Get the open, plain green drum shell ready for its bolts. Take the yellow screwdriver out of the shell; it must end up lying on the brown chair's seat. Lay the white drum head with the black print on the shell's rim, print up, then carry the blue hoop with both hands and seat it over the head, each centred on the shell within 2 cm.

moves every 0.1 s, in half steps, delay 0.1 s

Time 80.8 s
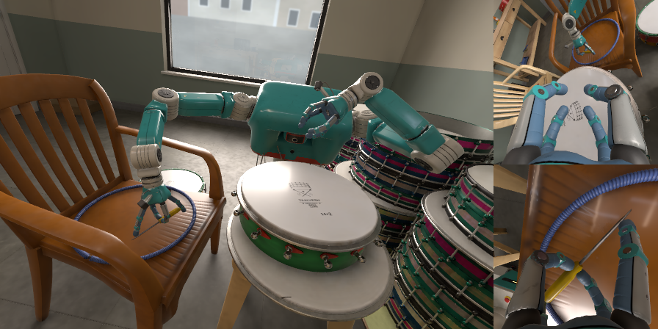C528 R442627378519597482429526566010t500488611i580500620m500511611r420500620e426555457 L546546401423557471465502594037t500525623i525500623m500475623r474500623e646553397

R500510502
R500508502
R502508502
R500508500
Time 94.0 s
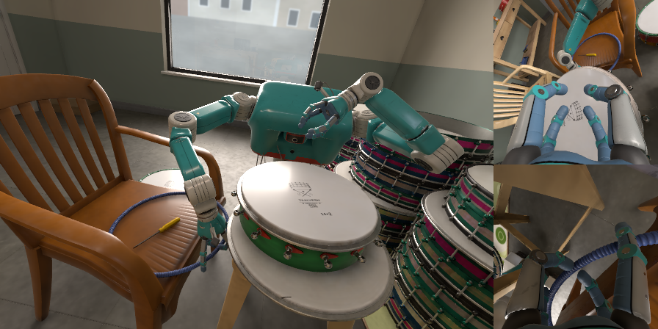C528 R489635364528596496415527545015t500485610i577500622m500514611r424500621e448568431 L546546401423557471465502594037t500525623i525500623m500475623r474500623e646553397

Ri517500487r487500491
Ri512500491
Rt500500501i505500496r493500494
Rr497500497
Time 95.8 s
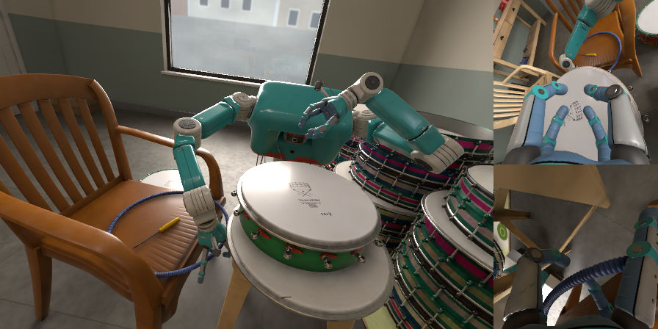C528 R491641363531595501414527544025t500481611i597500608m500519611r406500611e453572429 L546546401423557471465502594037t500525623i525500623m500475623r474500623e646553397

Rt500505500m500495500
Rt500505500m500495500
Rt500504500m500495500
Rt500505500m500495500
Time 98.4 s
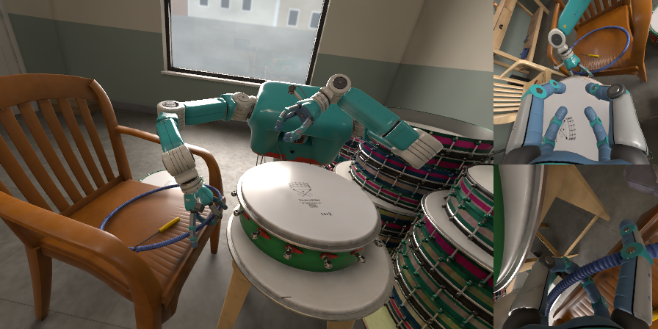C528 R483614368546588486422547540000t500497611i580500619m500504611r419500619e435561443 L530552404429559463455503589043t500528623i528500623m500472624r472500623e628550396

R494432515490498485500i496500502r504500502 L471508509500494498500
R496432514490498485500t500514486r504500502 L471506509500494498500
R501432510490498485500 L471508509500494500500
R501432506490500485500 L469510509500494500500
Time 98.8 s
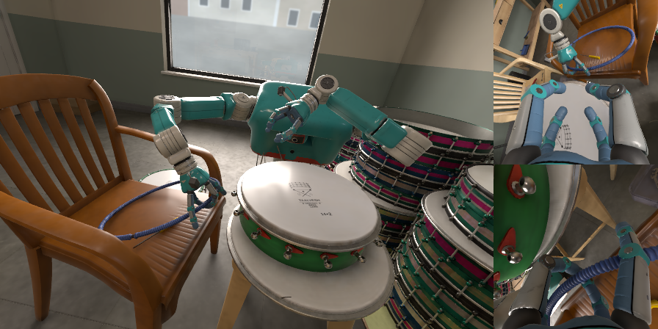C528 R482600371556581480427559535000t500497611i576500621m500505611r423500621e430558449 L523554406431560460451503587043t500528623i528500623m500472624r472500623e620550397

R506436503491502487500e490480517 L467508510500494498500
R506436499491502487500e495480509 L467508510500494498500
R507432495491502487500 L467508510500494498500
R507432493493504489500 L467508510500494500500
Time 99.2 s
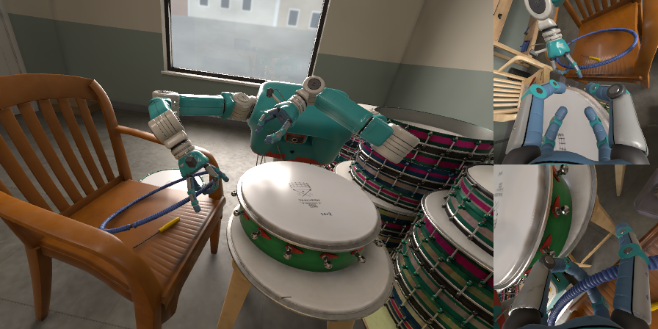C528 R483587371563573474434568531000t500497611i576500622m500505611r424500621e428554453 L516557407434561457447503585043t500528623i528500623m500472624r472500623e612549398

R509436491493504491500 L467508508498494500500
R512436487493504491500 L467508508498494498500
R512436485493506491500t500510490i494500502m500483485r505500502 L467508510500494498500
R512440483493506491500t500506494m500489491r506500502 L469508509500494498500
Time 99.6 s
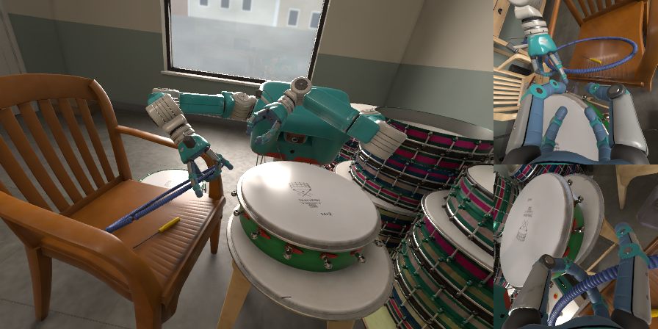C528 R485574368568566469440575529000t500497611i576500622m500505611r424500621e428552453 L508559409437562453443504582043t500528623i528500623m500472624r472500623e604548401

R512448483495506493500t500501498i494500502m500496497r506500502 L473506509500494500500
R512458485496506496500t500499499i501500500m500499498r499500500 L479506508500496500500
R509464489496506496500i508500497r492500497 L483504504500496500500
R505474493i511500495r489500495 L489500505
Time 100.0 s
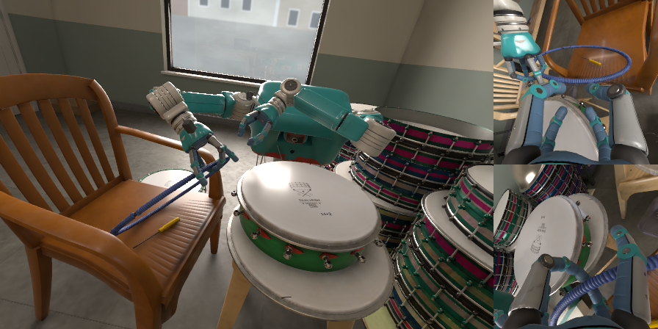C528 R487565364570561463446579529000t500496610i571500623m500508612r428500623e429550451 L503562410439562451440504580043t500528623i528500623m500472624r472500623e597548404

R502486498498500500500t500506495i511500495m500486490r489500495
Rt500511490i506500497m500477480r494500497
Rt500512489i501500500m500475477r500500501
Rt500509492i494500503m500479482r506500503
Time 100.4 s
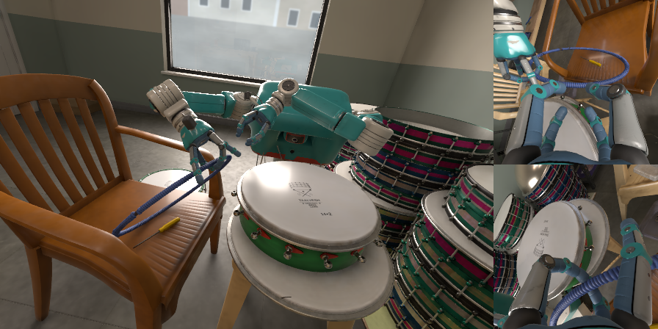C528 R488563363570560462447580528000t500498608i582500619m500507611r417500618e430549451 L502562411439562451440504580043t500528623i528500623m500472624r472500623e596548404

Rt500506495m500486489 Le502486500
Rt500502498i494500503m500492495r506500503 L500498502e510456501
Rt500498501i494500503m500498499r505500502 Le516436504
Ri499500500r501500500 Le517428508
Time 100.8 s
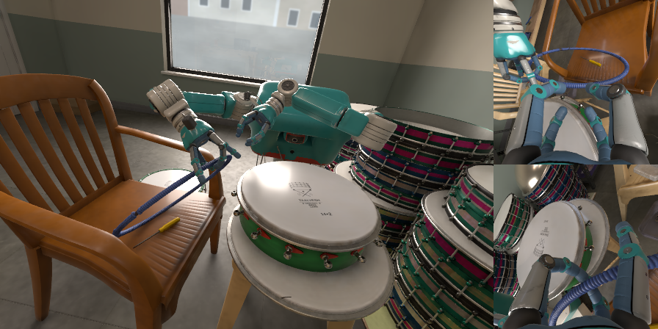C528 R488563363570560462447580528000t500498609i576500622m500507611r424500622e430550451 L502562410439562451440504580043t500528623i528500623m500472624r472500623e597544404

Rt500498500i505500497r495500497 L502498500e515432512
Rt500502498i510500495m500492494r491500495e500498502 L500500498500500498500e510442515
Rt500508492m500484485r492500496 L495506493502500496500e501470510
Rt500512488i503500499m500478477r497500499 L488516485503500494500
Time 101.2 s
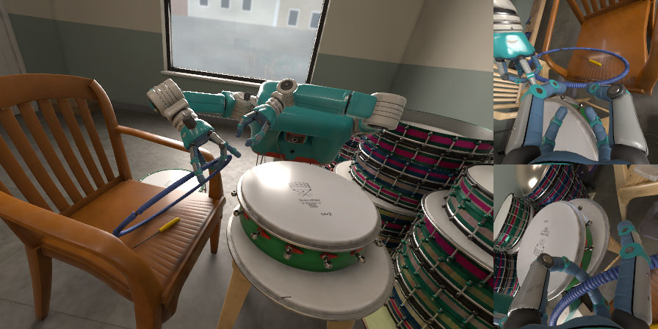C528 R488563364570560462447580528000t500497609i581500619m500507611r420500619e430549451 L501562410439562451440504580043t500528623i528500623m500472624r472500623e600529407

Rt500509491i495500503m500482482r505500503 L480522480505502494500
Rt500505495i494500503m500488490r506500503 L478526477505502494500
Rt500501499i494500503m500494497r506500503 L478526477503502494500
Rt500497501i494500503m500500501r506500503 L476526479502502496500
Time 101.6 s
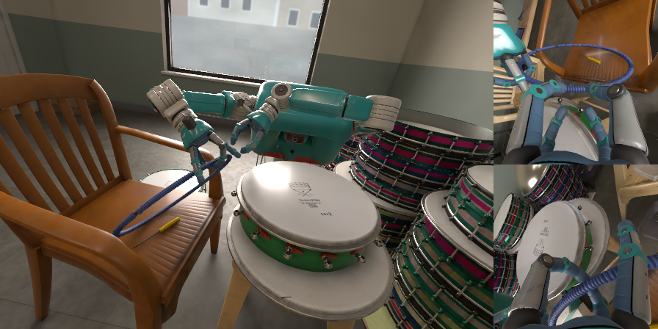C528 R488563363570560462447580528000t500497608i578500621m500506609r422500621e430549451 L497568405442567453441504580043t500528623i528500623m500472624r472500623e598531407

Ri499500500r501500500 L476526479
Ri504500498m500499499r496500498 L476526481
Rt500503498i508500495m500493494r491500495 L479520486
Rt500510493m500484486 L485514490
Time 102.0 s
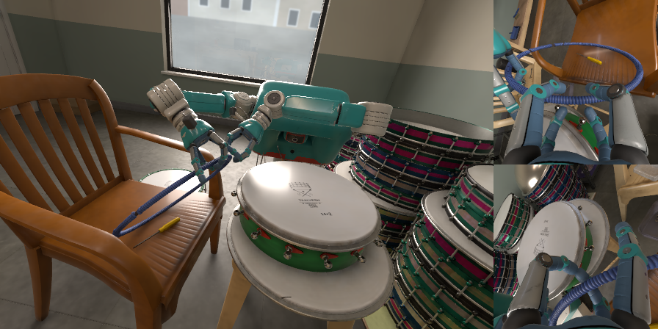C528 R488563363570560462447580528000t500494609i578500621m500508611r423500621e430549451 L492574401442568454441504581043t500528623i528500623m500472624r472500623e594536408

Rt500514489i502500499m500478478r498500499 L493506495
Rt500510492i496500502m500481483r506500503
Rt500506495i494500503m500487490r506500503
Rt500501498i494500503m500493496r506500503
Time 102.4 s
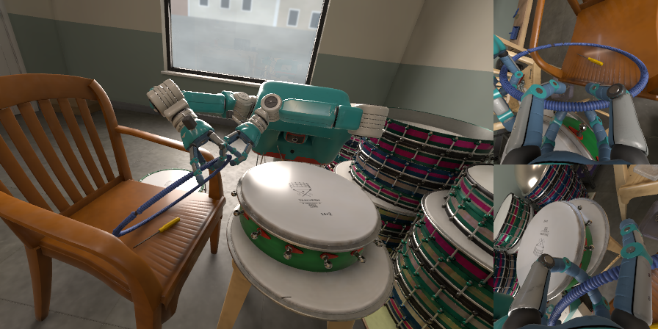C528 R488563363570560462447580528000t500497608i580500619m500506609r421500620e430549451 L491576399442568454441504581043t500528623i528500623m500472624r472500623e592537408

Rt500498501i494500503m500499500r506500503 L502496502t500495500i495500500m500506500r504500500
Rt500498501i499500501r501500500 L504492502
Ri505500498r495500498 L506492505t500495500i495500500m500506500r504500500
Rt500502498i509500496m500493495r491500495 Lt500495500i495500500m500506499r505500500
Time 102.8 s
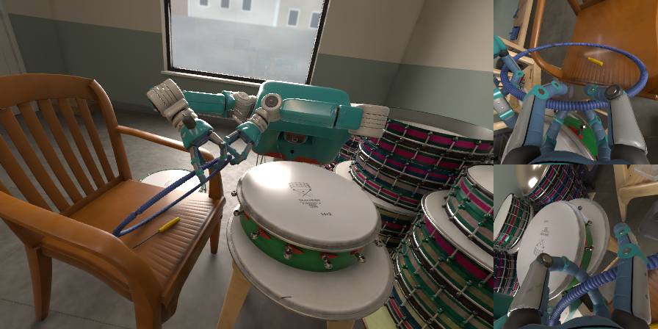C528 R488563363570560462447580528000t500495609i575500622m500508611r425500622e430549451 L491576400442568454441504581035t500524623i525500623m500476624r474500623e592537408

Rt500509493m500484486r492500496 Lt500495500i495500500m500506500
Rt500513488i502500499m500478478r498500499 Lt500495500i495500500m500506500r505500500
Rt500510492i498500501m500482483r506500503 L500494502t500495500i494500500m500503500r505500500
Rt500505495i494500503m500488490r506500503 Lt500495500i494500500m500500499r505500500
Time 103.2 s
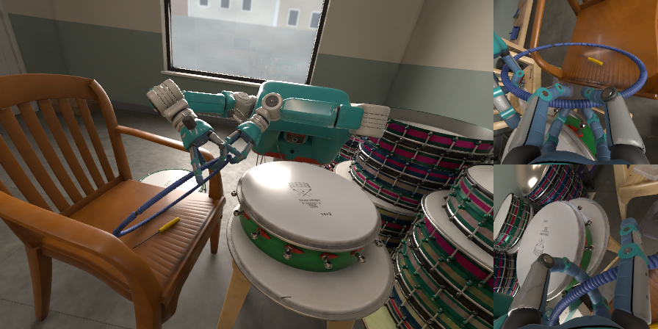C528 R488563363570560462447580528000t500497608i582500619m500506609r418500619e430549451 L491575400442568454441504581024t500518623i519500623m500481624r479500623e593537408

Rt500501498i494500503m500494496r506500503 L500496502t500495500i494500500r505500500
Rt500497501i494500503m500499500r506500503 Lt500495500i494500500r505500500
Ri499500500m500500501r501500500 Lt500498500i494500500r500500499
Ri504500498m500499499r495500498 Lt500500499i494500499r500500499
